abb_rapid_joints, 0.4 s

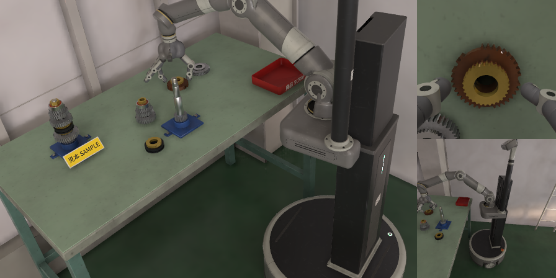R joints 5 48 9 65 -30 80 -52, 752 3 46, 0 0 -100, 84 55 0, 83, tips 0 -54 176, 30 125 157, 0 52 178, -30 122 159. Torso joints 671. Base. Camera -527 1307 1094, 52 -59 -61, -80 -59 -11
MoveAbsJ [4.8,48.2,9.2,64.5,-30.3,80.3,-51.9], vmax, fine, tool0;
g_MoveTo 83.2;
Set_thumb [0.0,-54.5,175.9];
Set_index [30.3,124.7,156.9];
Set_middle [0.0,52.0,178.4];
Set_ring [-30.3,122.1,159.4];
Set_torso [671.0];
Set_base [0.0,0.0,0.0];

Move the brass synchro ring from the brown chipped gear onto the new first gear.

MoveAbsJ [4.9,48.6,9.3,64.9,-30.0,79.4,-51.6], vmax, fine, tool0;
g_MoveTo 66.4;
Set_thumb [0.0,-45.9,176.0];
Set_index [30.3,125.3,157.4];
Set_middle [0.0,43.7,178.4];
Set_ring [-30.3,124.2,156.8];
